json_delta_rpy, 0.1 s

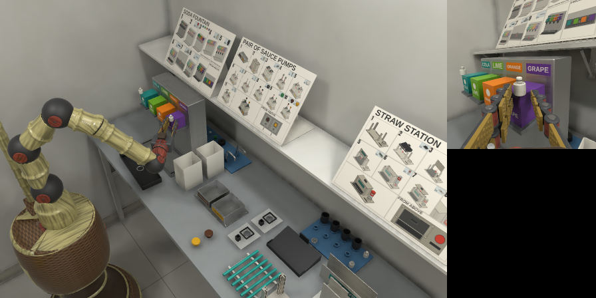R 623 -62 327, 73 69 0, 69 -73 0, 32. Base. Camera -63 -1340 1398, 46 60 -65, 78 -62 -2

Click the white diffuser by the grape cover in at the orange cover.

{"arm": {"grip": 0.08}}
